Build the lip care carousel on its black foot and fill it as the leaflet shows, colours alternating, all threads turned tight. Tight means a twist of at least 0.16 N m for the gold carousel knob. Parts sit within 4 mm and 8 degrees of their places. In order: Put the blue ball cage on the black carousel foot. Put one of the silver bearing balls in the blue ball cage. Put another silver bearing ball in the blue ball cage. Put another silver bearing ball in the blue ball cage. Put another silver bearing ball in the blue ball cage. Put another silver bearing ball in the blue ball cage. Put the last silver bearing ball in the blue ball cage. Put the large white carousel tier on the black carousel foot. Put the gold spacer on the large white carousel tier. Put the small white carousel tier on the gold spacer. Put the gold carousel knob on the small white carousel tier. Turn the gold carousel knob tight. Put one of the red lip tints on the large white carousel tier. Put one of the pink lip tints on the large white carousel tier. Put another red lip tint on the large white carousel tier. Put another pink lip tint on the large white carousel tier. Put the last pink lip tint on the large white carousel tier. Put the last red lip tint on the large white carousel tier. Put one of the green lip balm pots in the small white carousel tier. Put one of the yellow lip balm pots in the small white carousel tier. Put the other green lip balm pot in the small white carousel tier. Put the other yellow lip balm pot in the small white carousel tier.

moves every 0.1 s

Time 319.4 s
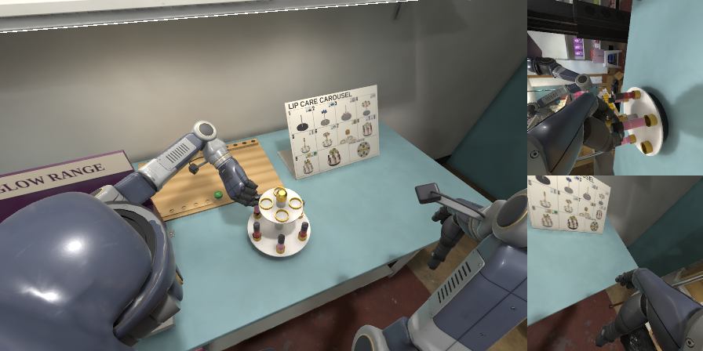C545 R583603305500600500556500583096t515488623i521606624m504606625r487607622l472604602e547619257 L490633356571570507490501599004t517466623i517438625m506455563r490457556l478458551e415597316 E534545

hold
hold
L500500499
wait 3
L500504499e500498502
L501510499
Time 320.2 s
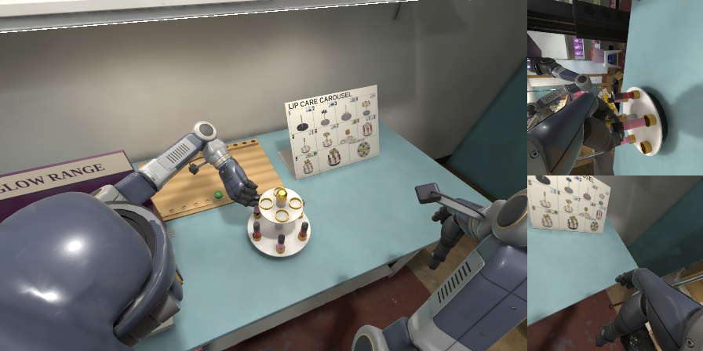C545 R583602305500600500556500583096t515488623i521606624m504606625r487607622l472604602e547619257 L490634357571570507490501599004t517466623i517438625m506455563r490457556l478458551e415596316 E534545

L501511499
L500511498
L499509497500500501500
L499507495
L496504487
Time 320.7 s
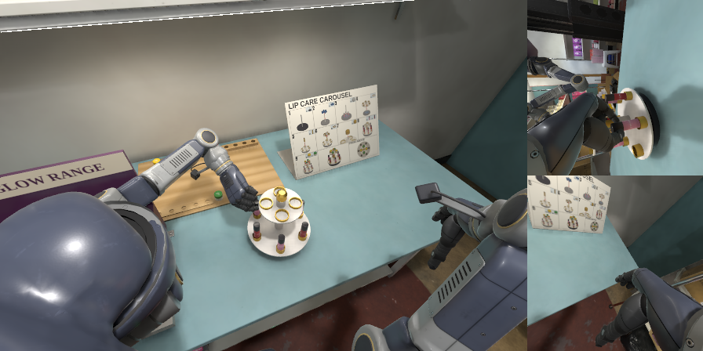C545 R583602305500600500556500583096t515488623i521606624m504606625r487607622l472604602e547619257 L490640356570571507490501599004t517466623i517438625m506455563r490457556l478458551e415599315 E534545

L493501477e488506483
L494499467e485507476
L499499463e487510474
L503500469e492509480
L505500478e496506488
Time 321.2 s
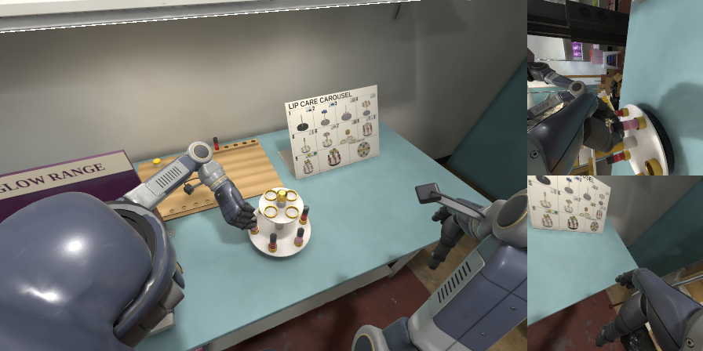C545 R583602305500600500556500583096t515488623i521606624m504606625r487607622l472604602e547619258 L489640341570571507489500599004t517466623i517438625m506455563r490457556l478458551e409603304 E534545

L504499489
hold
L500500499
hold
hold
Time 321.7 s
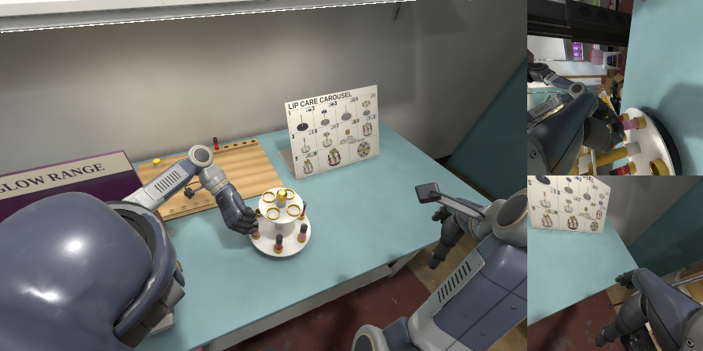C545 R583602305500600500556500583096t515488623i521606624m504606625r487607622l472604602e547619258 L489641338570571507490501599004t517466623i517438625m506455563r490457556l478458551e408604302 E534545

hold
Lt500493498i500508497
Lt501500500i500501500
Lt500501500i500498500
L500498498t501503500i501497500
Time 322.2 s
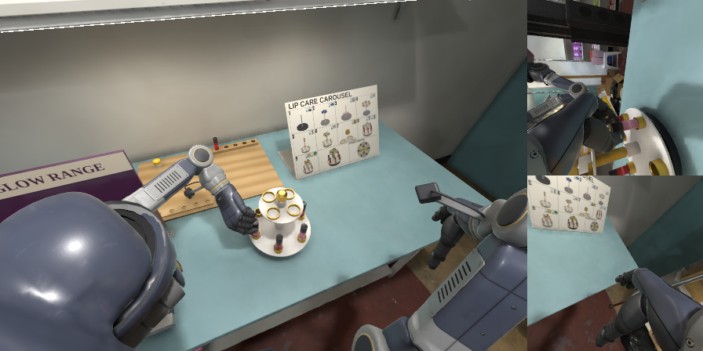C545 R583602305500600500556500583096t515488623i521606624m504606625r487607622l472604602e547619258 L489641338570571507490501599007t517467624i516436625m506455563r490457556l478458551e408604302 E534545

L500491498t500503500i500496500
L500485499t500504500
L498484499500497500500t499504500m500501504r500501502l500501501
L495485498500494499500t499504500i499499500m500501507r500502506l501502505
L493483501500489499500t499503501i499499500m500501507r500501504l500501503
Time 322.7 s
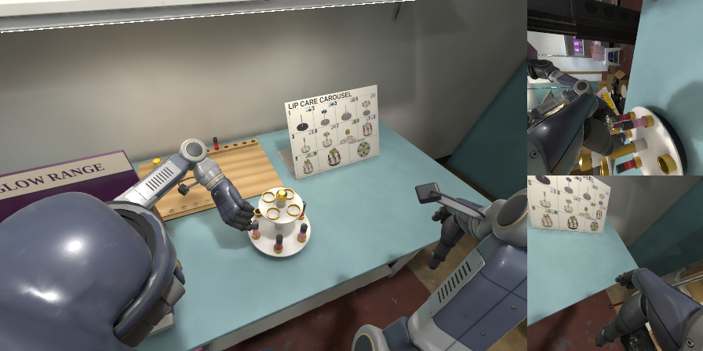C545 R583602305500600500556500583096t515488623i521606624m504606625r487607622l472604602e547619257 L488633338570571511483501599013t516473624i516432625m506457568r490459559l478460554e406603300 E534545

L494481505500483500500t499503501m500500506r500502504l501502505e490498484
L497479511500479500500m500500504r500501505l501501504e490497484
L500477517501476500500e493499487
L503477521501475500500m500500502r500499503e495499491
L505477523500475500500r500500502l500500501e496497496
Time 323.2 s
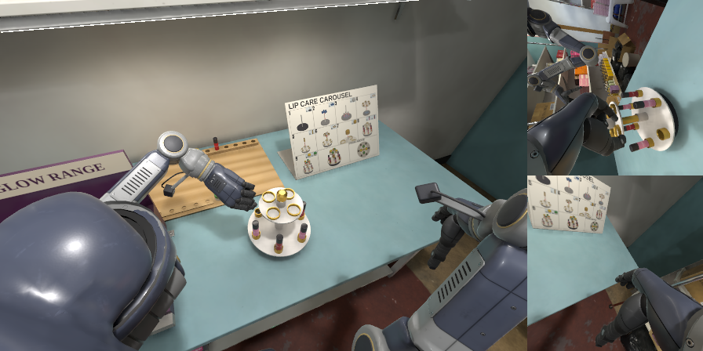C545 R583602305500600500556500583096t515488623i521606624m504606625r487607622l472604602e547619258 L487623347560571537447500585016t515475625i515431625m506457573r490460565l479461559e402602293 E534545

L508477525500475499500r500500501l500500501e498496501
L510477527500475500500e498494506
L511477527501475500500e498490511
L511478527501475500500
L510479525501477500500
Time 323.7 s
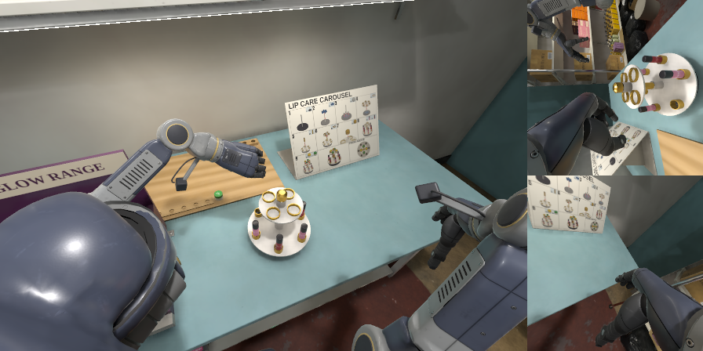C545 R583602305500600500556500583096t515488623i521606624m504606625r487607622l472604602e547619258 L491609365533571562412500547016t515475625i515431625m506457574r490460566l479461559e401597297 E534545

L510481522501480500500
L507486516501485500500
L505491509501490499500
L502495503
L501498500500499500500
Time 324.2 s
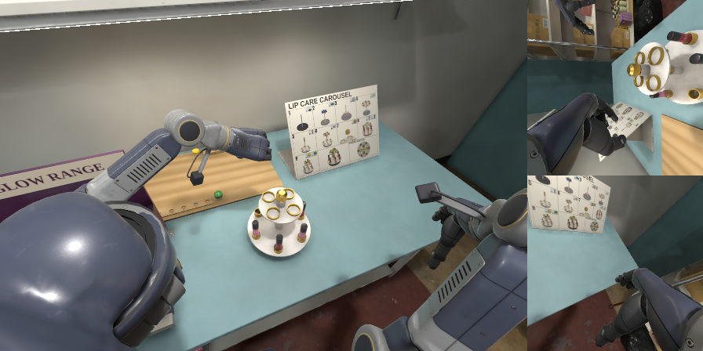C545 R583602305500600500556500583096t515488623i521606624m504606625r487607622l472604602e547618258 L493604372521571568404501529016t515475625i515431625m506457574r490460566l479461559e401592303 E534545

hold
hold
L500500498
R500505498e500505500 L500505498e499502500
R500513498e500513500 L500513498e499510500
R500520499e500520499 L500519499e500519500
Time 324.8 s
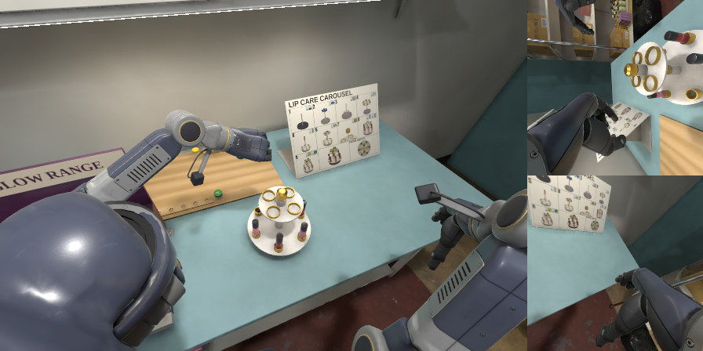C545 R583603305500600500556500583096t515488623i521606624m504606625r487607622l472604602e547619257 L493605372521571567404501529016t515475625i515431625m506457574r490460566l479461559e401591304 E534545

R500523499e500522498 L500523499e501523500
R501523499e500522498 L501523499e501523500
R501519498e500520500 L501519498e501520501
R500512498e501514504 L500511498e500515502
Re501506504 L500503498e500506502
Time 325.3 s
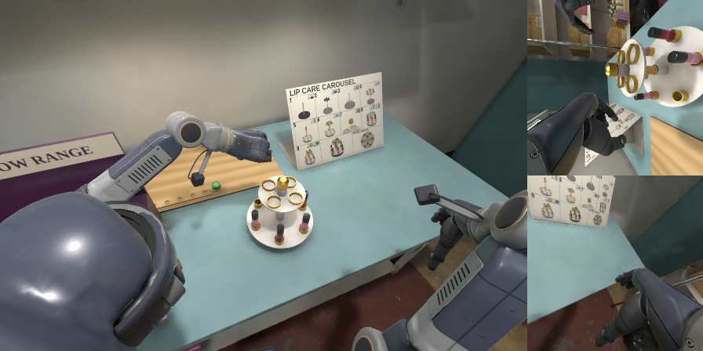C545 R583603305500600500556500583096t515488623i521606624m504606625r487607622l472604602e547620257 L493605372521571567404501529016t515475625i515431625m506457574r490460566l479461559e401592303 E534545

hold
hold
hold
hold
L497501505500497500500
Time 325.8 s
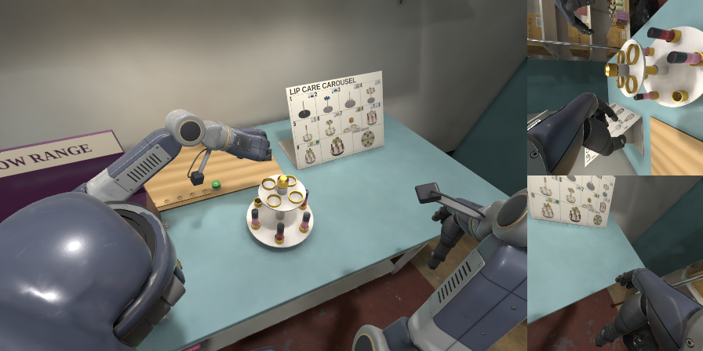C545 R583602305500600500556500583096t515488623i521606624m504606625r487607622l472604602e547619258 L493604372521571567404501529016t515475625i515431625m506457574r490460566l479461559e401591304 E534545

L492503513500494500500
L486505524500489500500
L479507536501484500500
L475510545501480500500e503497508
L472511550500477500500
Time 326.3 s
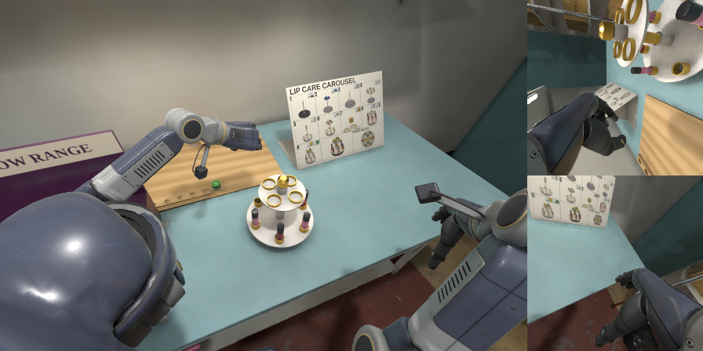C545 R583602305500600500556500583096t515488623i521606624m504606625r487607622l472604602e547619258 L484608389504571571400501505016t515475625i515431625m506457574r490460566l479461559e402591306 E534545

L470511552500476500500
L469511554501476501500
L469511555501476501500e516497521
L469510555501475500500e519496524
L468511555501475500500e524497526
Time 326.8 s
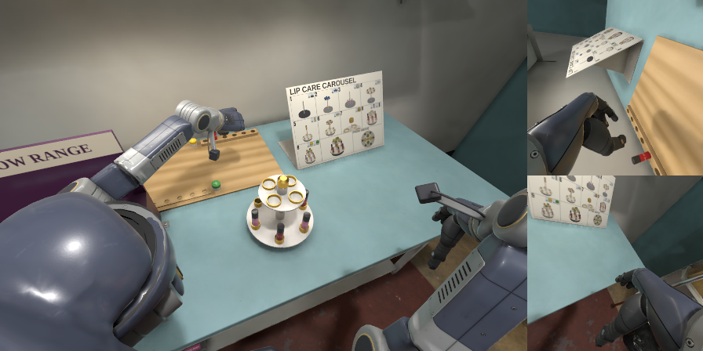C545 R583602305500600500556500583096t515488623i521606624m504606625r487607622l472604602e547619257 L466615419472571564408500460016t515475625i515431625m506457574r490460566l479461559e410590316 E534545

L468512554501476501500e528495528
L468513550501477501500e531493528
L470512545501479500500e533492527
L476510534501483500500e530492522
L482508523501487501500
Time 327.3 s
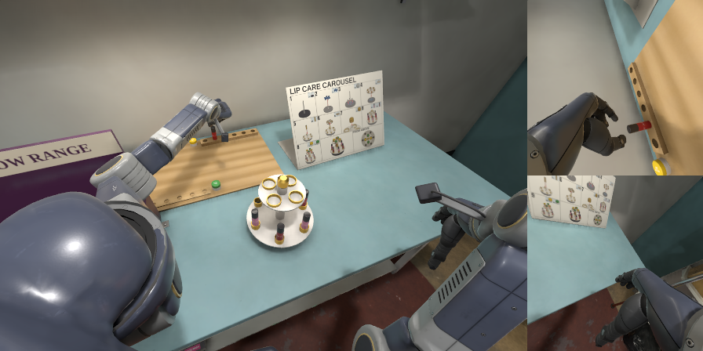C545 R583602305500600500556500583096t515488623i521606624m504606625r487607622l472604602e547619257 L448623444449572548432500427016t515475625i515431625m506457574r490460566l479461559e426585330 E534545

L489504512502493501500
L495500504501497500500
L498499500
hold
hold
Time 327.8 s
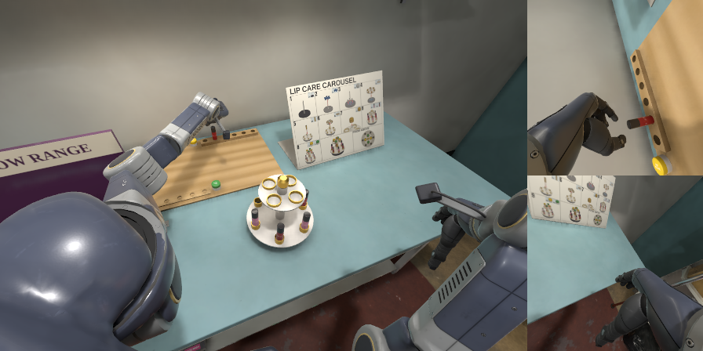C545 R583602305500600500556500583096t515488623i521606624m504606625r487607622l472604602e547619257 L445624448446571544437500422016t515475625i515431625m506457574r490460566l479461559e430584333 E534545

hold
hold
L501507499501500501500
L501516499
L501519498
L501517498
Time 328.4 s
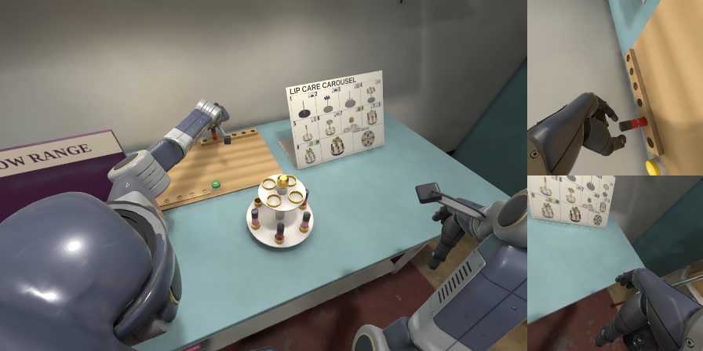C545 R583602305500600500556500583096t515488623i521606624m504606625r487607622l472604602e547619257 L445630448445570545437500422016t515475625i515431625m506457574r490460566l479461559e431587332 E534545

L501509499
L500502498
hold
L500499498
Lt500495500i500504500
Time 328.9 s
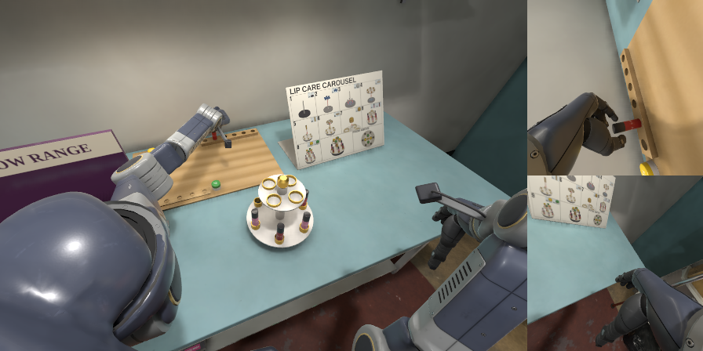C545 R583602305500600500556500583096t515488623i521606624m504606625r487607622l472604602e547619257 L445633448445570545437500422016t515475625i515431625m506457574r490460566l479461559e432588332 E534545

Lt500494500i500505500
Lt500494500i500505500
Lt500495500i500505500
Lt499495500i500505500
Lt499494500i500506500
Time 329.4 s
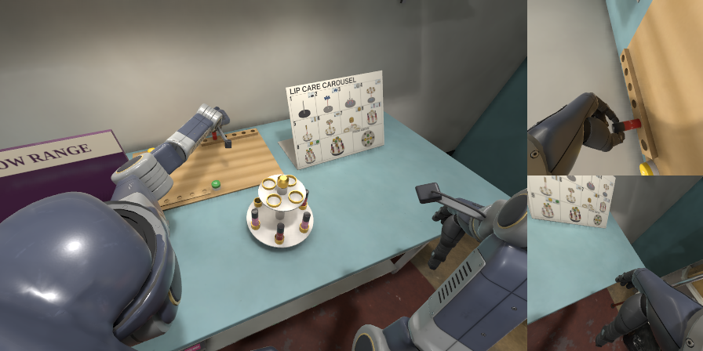C545 R583602305500600500556500583096t515488623i521606624m504606625r487607622l472604602e547619257 L445633448445570545437500422007t515469625i515437626m506457574r490460566l479461559e432588332 E534545

Lt500494498i501506498
Lt502489496i502511496m500500497r500500497l500500498
L500497498t502484494i503516494l501500497
L500491498m500500497r500500497
L501485498t501483495i502516495m500500497r500500497l501499497
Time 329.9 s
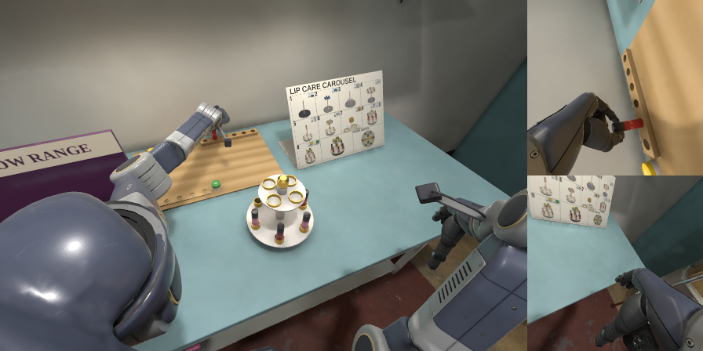C545 R583602305500600500556500583096t515488623i521606624m504606625r487607622l472604602e547618257 L445632448445570545437500422004t515467624i516439625m507457571r490460563l479461557e432588332 E534545

L505483495499502500500m500500497r500500497
L511483492499506499500m500500497l500500498
L520483485499512498500i503516494m500500497r500499497l500500498e486497495
L528482478498517498500
L535480471499522499500m500500497r500499497l500499498
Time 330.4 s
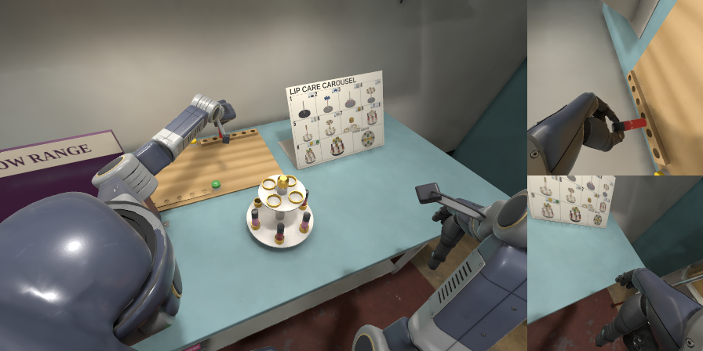C545 R583602305500600500556500583096t515488623i521606624m504606625r487607622l472604602e547619257 L456622441457572554422500437004t515467625i516439626m507456567r490459559l479460553e425586329 E534545

L541479465500525500500
L543480460501527501500m500500497r500499498l500499498
L542482457503527501500e483504486
L539484454504527501500
L535487451505528501500t502484494m500499499r499498499l500499499
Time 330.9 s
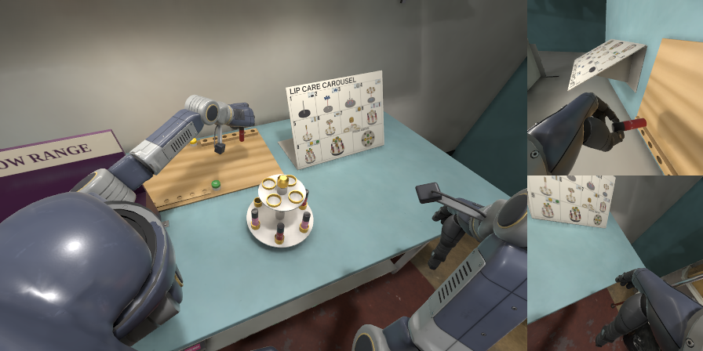C545 R583602305500600500556500583096t515488623i521606624m504606625r487607622l472604602e547618257 L479612419487568572401500483004t515467625i516439625m507456563r490458556l478459551e415589321 E534545

L530492450505528500500
L524496450503527500500
L517501451501527499500e492513482
L511505452500528499500e494512483
L505508456499528500500e497510487
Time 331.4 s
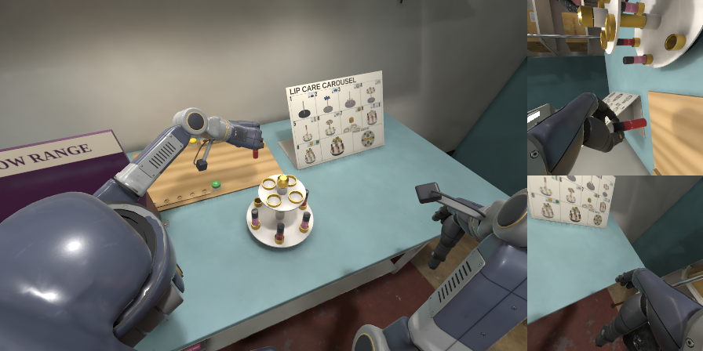C545 R583602305500600500556500583096t515488623i521606624m504606625r487607622l472604602e547619258 L490612393526564572406500534005t515467624i516439625m507455563r490457556l478458551e409597310 E534545

L501509460497528501500
L499509464496528501500
L498508467496528502500
L498507469497528502500e502494509
L498506471498528502500e503491512
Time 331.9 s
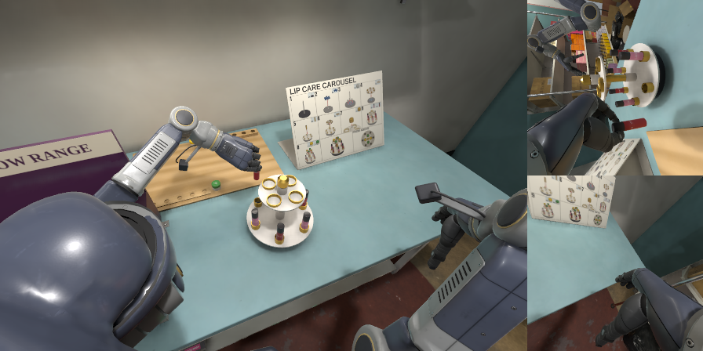C545 R583602305500600500556500583096t515488623i521606624m504606625r487607622l472604602e547619257 L491617376554568550432500573005t515467624i516439625m507455563r490457556l478458551e409598309 E534545

L499504473498528502500e506491515
L500502474498528502500e509490517
L501501476499526501500e510490518
L502500479499523501500e510491516
L502500484499519501500e509493514
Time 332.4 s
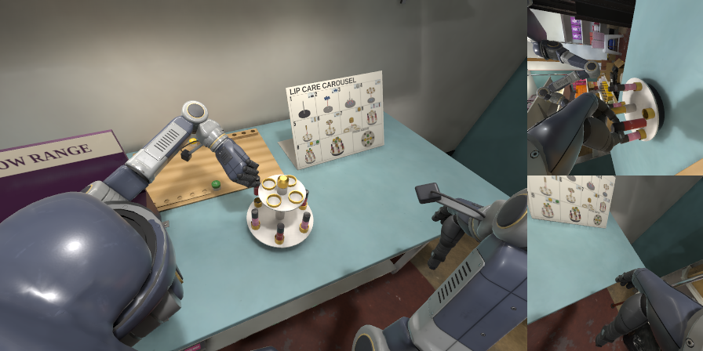C545 R583602305500600500556500583096t515488623i521606624m504606625r487607622l472604602e547619257 L491618360569570515479500598005t515467624i516439625m507455563r490457556l478458551e413594317 E534545

L502499488500514500500
L501499492500508500500
hold
L501499498500501500500
hold
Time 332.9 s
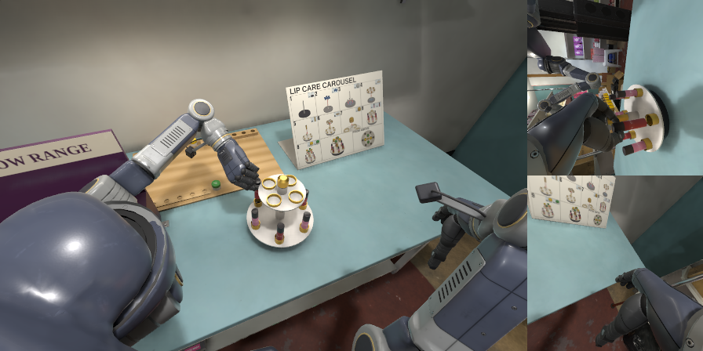C545 R583602305500600500556500583096t515488623i521606624m504606625r487607622l472604602e547618258 L492618358571570507489501599005t515467624i516439625m507455563r490457556l478458551e415592319 E534545

hold
hold
Lt503484495
hold
hold
L499505498499500500500
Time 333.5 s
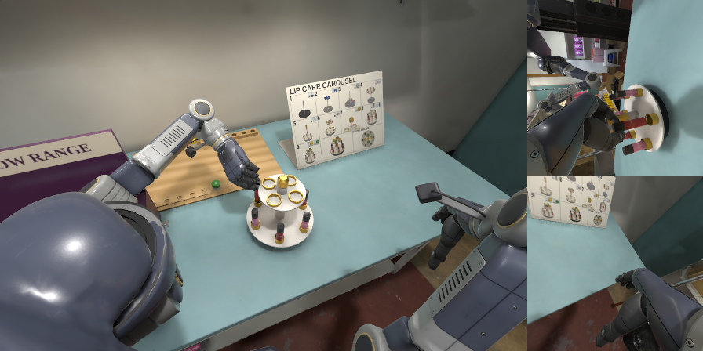C545 R583602305500600500556500583096t515488623i521606624m504606625r487607622l472604602e547618258 L492618358571570507489501599005t517467624i516439625m507455563r490457556l478458551e415592319 E534545

L499511498498500500500
L500512498498500500500
L500511498
L500511498
L500512499
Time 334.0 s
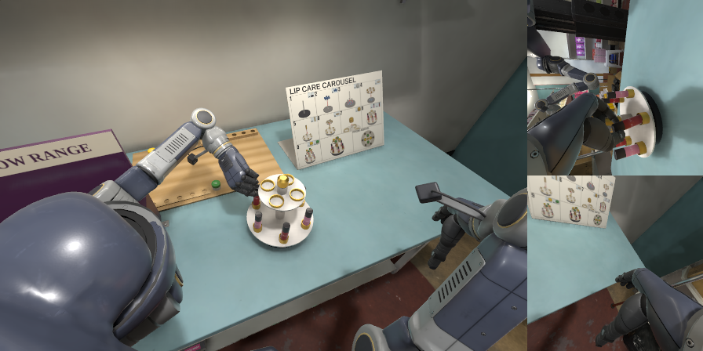C545 R583602305500600500556500583096t515488623i521606624m504606625r487607622l472604602e547618258 L491625357571570505489503599005t517467624i516439625m507455563r490457556l478458551e416595319 E534545

L500506500
L500501499
hold
hold
Lt500484495
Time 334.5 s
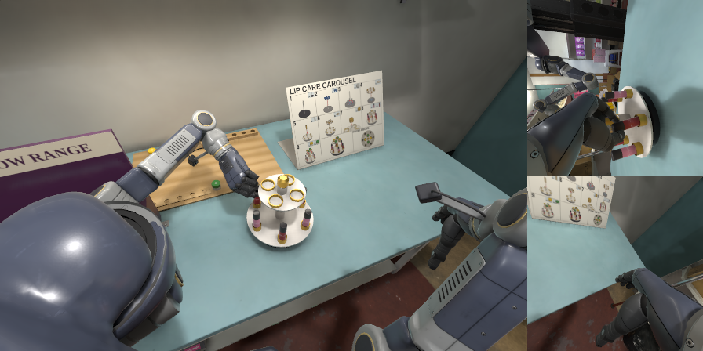C545 R583602305500600500556500583096t515488623i521606624m504606625r487607622l472604602e547618258 L491626358571570505489503599005t517467624i516439625m507455563r490457556l478458551e416596318 E534545

hold
Lt500490497i501510497
Lt501498500i500502500
Lt501501500i500499500
Lt501502500i500498500
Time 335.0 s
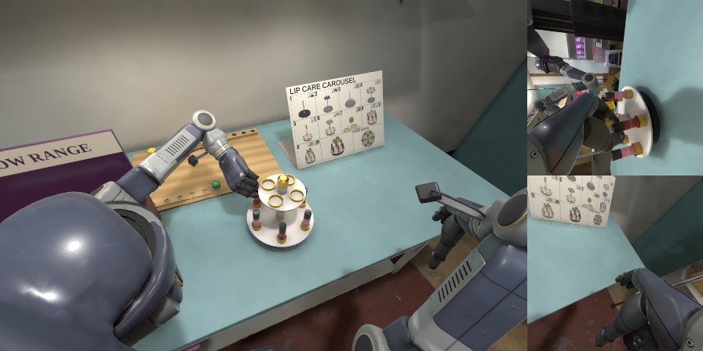C545 R583602305500600500556500583096t515488623i521606624m504606625r487607622l472604602e547618258 L491626358571570505489503599007t516469625i515437626m507455563r490457556l478458551e416596318 E534545

L500497499t501503500i500497500
L500491499t500507500i500494500m500500502r500501501l500501501e498494502
L500486498500498500500t499509500i500492500m500503504r500501502l501503503e496492501
L498486497500495501500m500502507r500502506l500501504
L494489497500491502500t499504500m500501507r500501504l501502504
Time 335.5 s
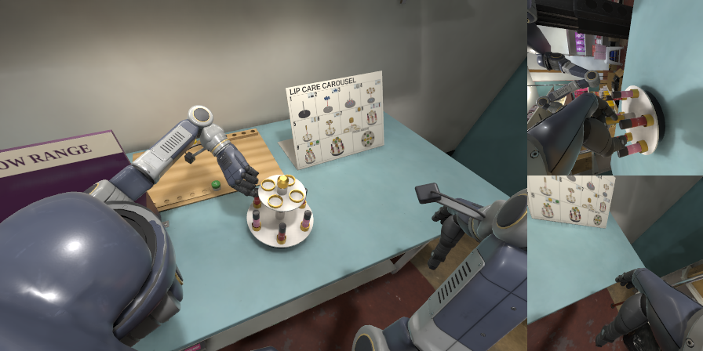C545 R583602305500600500556500583096t515488623i521606624m504606625r487607622l472604602e547619257 L490621357570571509484503599019t516478625i515429626m507458568r490459560l478460554e414594318 E534545

L491492498499486504500m500499506r501503504l501501505
L489494499499481505500m499499504r500501505l500500503
L487496500498477506500m499499503l500499503e482504477
L487499501497474506500r500499503l500500502e482503475
L487501503497474506500e485503476
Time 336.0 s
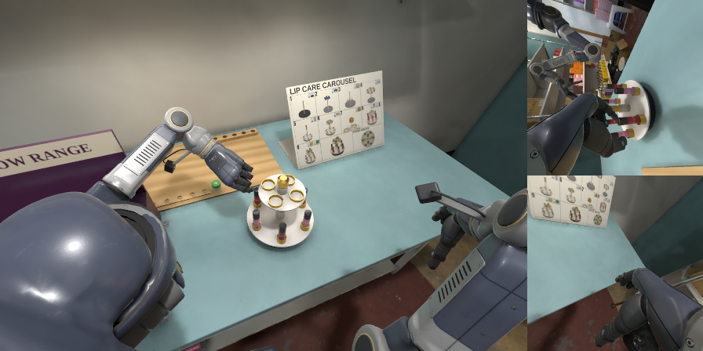C545 R583602305500600500556500583096t515488623i521606624m504606625r487607622l472604602e547619258 L483620359553579532445503583022t516479625i516428626m506457574r490460565l478460559e406596307 E534545

L487502504496474505500r500500501e488503478
L488503506496473505500e490503480
L488504507495473505500e492502483
L488506508495474504500e494501486
L489507509495474504500e495500488
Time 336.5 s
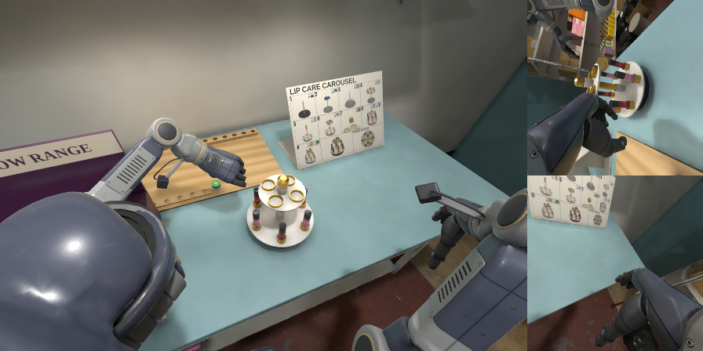C545 R583602305500600500556500583096t515488623i521606624m504606625r487607622l472604602e547619258 L476622364528585544414502550022t516479625i516428626m506457574r490460566l478461559e400597296 E534545

L489507510494473503500e496500491
L489508510493473502500e496499493
L489508510493474501500
L488508511494474501500
L488508511494473501500
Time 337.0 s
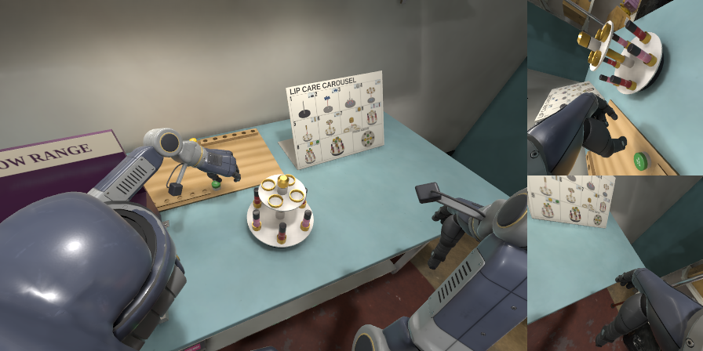C545 R583602305500600500556500583096t515488623i521606624m504606625r487607622l472604602e547619258 L468628371500592539400502496022t516479625i516428626m506457574r490460566l478461559e399597292 E534545

L488508511493473500500
L488507512493473499500e500498502
L488508512494473498500e500498503
L487508511494474498500
L487508511494474497500
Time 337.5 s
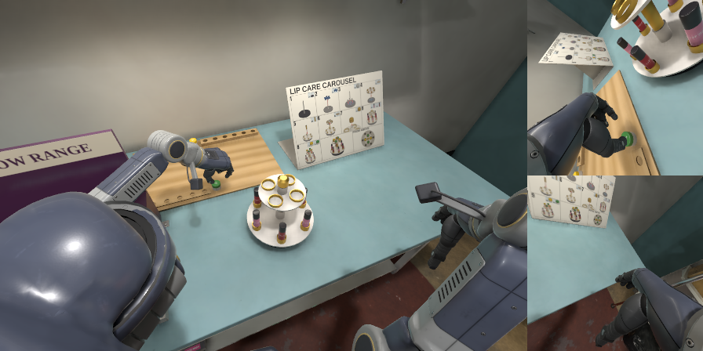C545 R583602305500600500556500583096t515488623i521606624m504606625r487607622l472604602e547619258 L460633377487597523415501448022t516479625i516428626m506457574r490460566l478461559e399597293 E534545

L488507511495475497500
L490506509496478497500
L492504507497484497500
L495503504498489498500
L497501502499494499500
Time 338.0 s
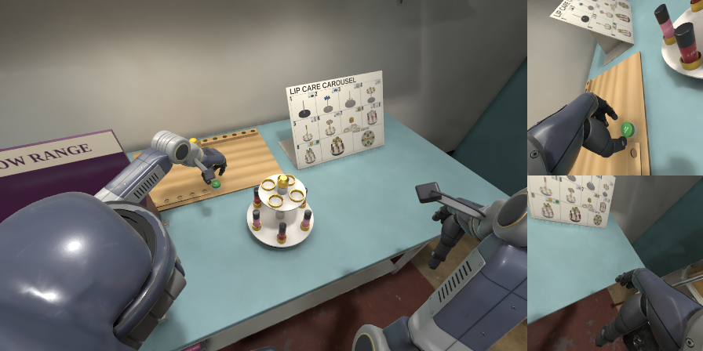C545 R583602305500600500556500583096t515488623i521606624m504606625r487607622l472604602e547618258 L456636382486598511436500423022t516479625i516428626m506457574r490460566l478461559e401600294 E534545

L499500500500497500500
L500499499500499500500
hold
hold
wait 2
L501507498t499503500i499497500
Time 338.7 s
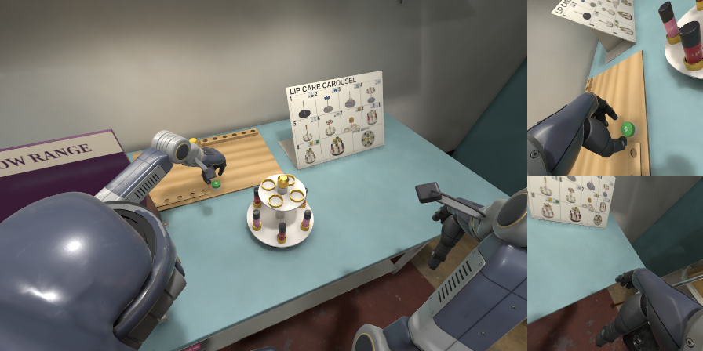C545 R583602305500600500556500583096t515488623i521606624m504606625r487607622l472604602e547618258 L455636382487598511437500422022t516479625i516428626m506457574r490460566l478461559e401600294 E534545

L501515497
L501517497e503506496
L501515498t500501500e502504497
L500509499
hold
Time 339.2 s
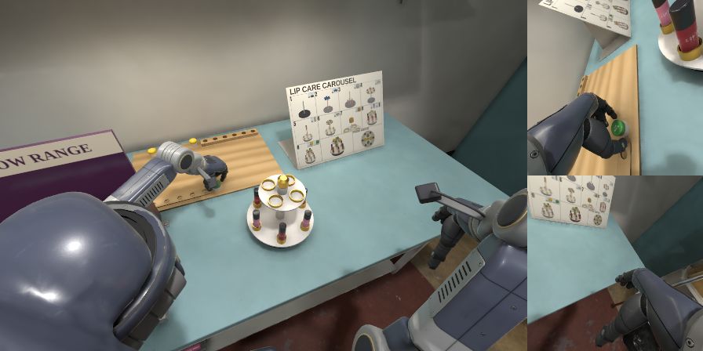C545 R583602305500600500556500583096t515488623i521606624m504606625r487607622l472604602e547619258 L456644381486598511437500422026t515481625i515425626m506456574r490460566l478461559e403603292 E534545

hold
hold
Lt500494500i500507500
hold
Lt500494500i500507500
Lt500495500i500507500
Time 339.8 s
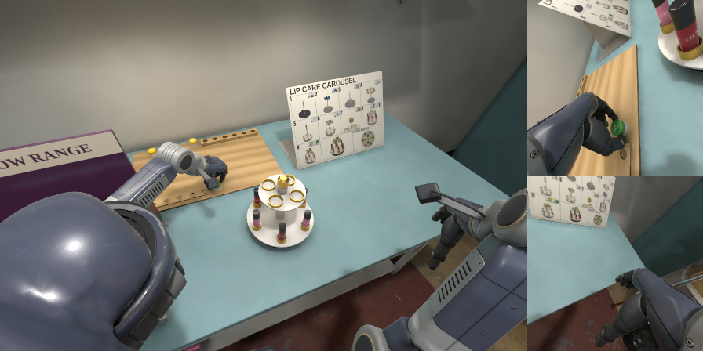C545 R583602305500600500556500583096t515488623i521606624m504606625r487607622l472604602e547619258 L456644381486598511437500422017t515476625i515431626m506456574r490460566l478461559e403603292 E534545

Lt500495500i500507500
Lt500498499i500504499
Lt500494498i501508497m500500499r500500499
Lt501489497i502512496m500500497r500500497l501500497
Lt501485496i502513496
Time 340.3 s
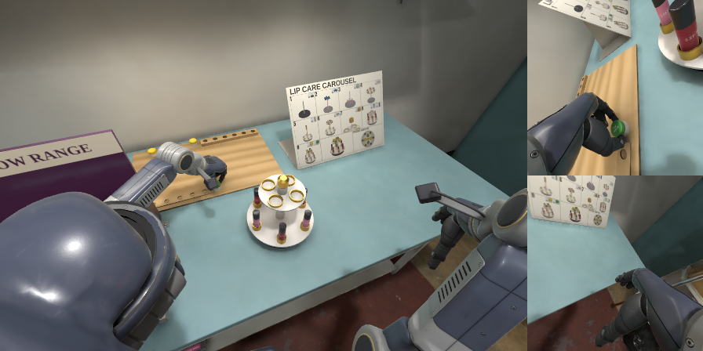C545 R583602305500600500556500583096t515488623i521606624m504606625r487607622l472604602e547619258 L456644381486598511437500422015t515475624i515435625m506456572r490460564l479461558e403603292 E534545

Lm500500497r500500497
L500495498m500500497r500500497l501499498
L501489498t502487497m500500497l501499498
L505482496500502500500m500500497r500500497l500499498
L511476491500505500500
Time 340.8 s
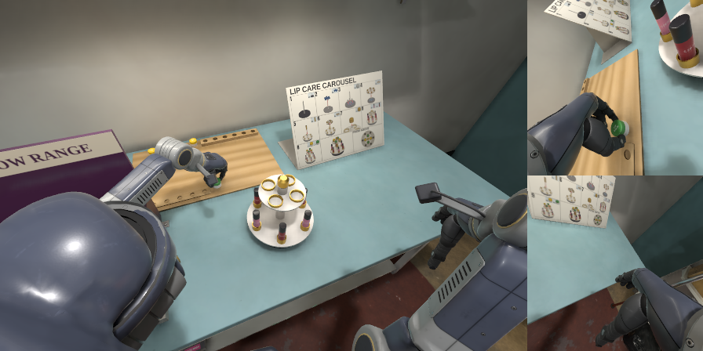C545 R583602305500600500556500583096t515488623i521606624m504606625r487607622l472604602e547619258 L457639380487598511435500424014t515475624i515434625m506456568r490460560l479460554e402602293 E534545

L520469485500507500500t501486497m500500497r500499497l500500498
L529462479500509501500e496484514
L536458475500512501500m500500497r500499498l500499498e497480519
L540457472500513500500e500479523
L543458471500512499500m500499498r500499499l500499498e504479527
